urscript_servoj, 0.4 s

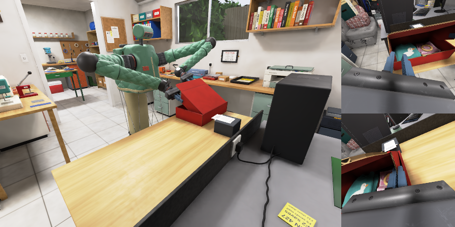R joints 103 54 -123 129 7 -71 114, 772 -240 133, 93 -5 -35, -10 -99 -12, 3. L joints 112 34 -126 140 11 -82 98, 663 52 190, 93 -17 -32, -27 -91 -32, 20. Torso joints 577. Base. Camera 1409 -1026 468, -63 67 -39, 73 68 -2
servoj([1.7950, 0.9434, -2.1415, 2.2482, 0.1149, -1.2458, 1.9968]) # right
rq_move(249) # right
servoj([1.9568, 0.6012, -2.1981, 2.4413, 0.1880, -1.4371, 1.7075]) # left
rq_move(208) # left
set_torso([0.577])
set_base([0.000, 0.000, 0.0000])

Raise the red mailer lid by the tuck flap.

servoj([1.7921, 0.9423, -2.1414, 2.2469, 0.1129, -1.2487, 2.0008]) # right
rq_move(244) # right
servoj([2.0186, 0.5749, -2.2194, 2.4377, 0.2005, -1.3327, 1.4819]) # left
set_torso([0.578])
